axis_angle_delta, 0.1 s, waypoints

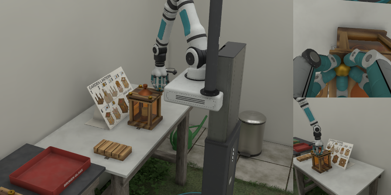R 373 -195 224, 0 0 -100, 76 65 0, 18, tips 0 -17 146, 17 -6 146, 11 14 146, -10 14 146, -16 -5 146. Base. Camera -486 1676 1073, 41 -81 -41, -89 -45 -1

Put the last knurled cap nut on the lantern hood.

position: 0.1 0.0 0.0; rotation: 0.00 0.00 -1.00 37.9; gripper: 0.4; thumb: 0.0 0.9 -0.5; index: -1.5 0.6 -0.8; middle: -0.9 -1.1 -0.7; ring: 0.9 -1.1 -0.7; little: 1.3 0.2 -0.7
base: 0.0 0.0 0.0
